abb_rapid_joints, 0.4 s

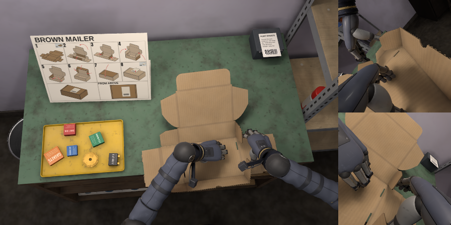R joints 39 38 -54 119 26 -84 56, 500 -128 57, -1 3 -100, 100 8 0, 96, tips 15 -12 123, 22 106 124, 3 106 126, -12 107 122, -28 104 102. L joints 30 17 -38 98 55 -78 -49, 495 18 17, 18 -1 -98, -2 100 -2, 79, tips 14 1 125, 20 -93 126, 4 -93 125, -12 -95 122, -27 -95 107. Torso joints 681. Base. Camera 213 201 1266, 36 -3 -93, -8 -100 0
T_ROB_R: MoveAbsJ [38.5,38.5,-53.9,118.7,25.6,-83.7,55.8], vmax, fine, tool0;
T_ROB_R: g_MoveTo 96.0;
T_ROB_R: Set_thumb [14.8,-12.0,123.0];
T_ROB_R: Set_index [21.9,105.7,123.8];
T_ROB_R: Set_middle [3.4,106.2,125.8];
T_ROB_R: Set_ring [-12.5,106.8,121.6];
T_ROB_R: Set_little [-28.1,104.4,102.2];
T_ROB_L: MoveAbsJ [30.4,17.4,-37.6,98.0,54.6,-77.8,-49.2], vmax, fine, tool0;
T_ROB_L: g_MoveTo 79.1;
T_ROB_L: Set_thumb [13.8,1.4,124.7];
T_ROB_L: Set_index [19.5,-92.6,125.5];
T_ROB_L: Set_middle [4.1,-92.7,125.4];
T_ROB_L: Set_ring [-12.5,-95.2,121.7];
T_ROB_L: Set_little [-27.4,-94.7,107.1];
Set_torso [680.6];
Set_base [0.0,0.0,0.0];

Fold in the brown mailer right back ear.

T_ROB_R: MoveAbsJ [39.1,27.9,-59.8,114.4,15.2,-91.1,63.4], vmax, fine, tool0;
T_ROB_R: Set_thumb [14.9,-12.2,123.3];
T_ROB_R: Set_index [23.0,105.1,123.9];
T_ROB_R: Set_middle [3.3,106.2,125.4];
T_ROB_R: Set_ring [-12.6,106.7,121.6];
T_ROB_R: Set_little [-28.2,104.3,102.2];
T_ROB_L: MoveAbsJ [30.0,17.4,-37.9,96.7,54.5,-77.3,-50.2], vmax, fine, tool0;
T_ROB_L: g_MoveTo 77.7;
T_ROB_L: Set_thumb [14.8,-1.0,124.8];
T_ROB_L: Set_index [21.0,-93.2,125.5];
T_ROB_L: Set_middle [4.1,-94.0,125.4];
T_ROB_L: Set_ring [-12.4,-95.7,121.7];
T_ROB_L: Set_little [-27.6,-96.3,106.3];
Set_base [0.1,0.0,0.0];
